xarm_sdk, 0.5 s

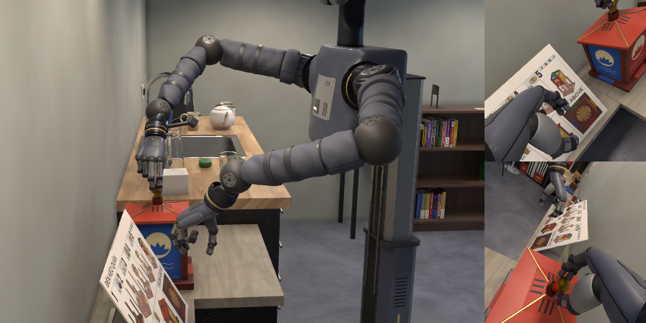R 570 -60 269, 2 7 -100, 30 95 7, 24, tips 14 27 124, 24 66 125, 6 67 125, -9 39 59, -22 40 53. L 521 251 203, -7 -12 -99, -87 50 0, 44, tips 15 -17 124, 23 -76 126, 6 -77 126, -10 -40 66, -22 -39 59. Base. Camera 771 1583 735, -25 -94 -23, -97 26 1
right.set_servo_cartesian([569.8, -60.5, 269.0, 175.9, -0.3, 162.4])
right.set_gripper_position(217)
right.move_thumb(13.6, 27.0, 124.1)
right.move_index(24.2, 66.0, 125.1)
right.move_middle(5.9, 67.0, 125.2)
right.move_ring(-9.4, 39.4, 58.5)
right.move_little(-21.6, 40.3, 53.0)
left.set_servo_cartesian([520.8, 250.9, 203.0, -179.9, -7.9, -119.9])
left.set_gripper_position(388)
left.move_thumb(15.2, -17.3, 124.5)
left.move_index(23.4, -75.7, 125.7)
left.move_middle(6.3, -76.6, 125.7)
left.move_ring(-10.0, -40.4, 65.7)
left.move_little(-21.7, -38.8, 59.5)
base.move(0.0, 0.0, 0.0)

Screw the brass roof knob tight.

right.set_servo_cartesian([570.5, -60.9, 268.9, 175.8, 0.0, 163.8])
right.set_gripper_position(309)
right.move_thumb(14.7, 22.4, 124.1)
right.move_index(24.2, 71.5, 125.1)
right.move_middle(5.9, 72.3, 125.1)
right.move_ring(-9.4, 39.4, 61.6)
right.move_little(-20.6, 38.8, 55.6)
left.set_servo_cartesian([521.0, 250.3, 203.2, -179.9, -7.9, -119.9])
left.set_gripper_position(386)
left.move_thumb(15.3, -16.9, 124.5)
left.move_index(23.4, -75.7, 125.8)
left.move_middle(6.3, -76.4, 125.7)
left.move_ring(-10.1, -41.0, 64.8)
left.move_little(-21.4, -38.8, 59.5)
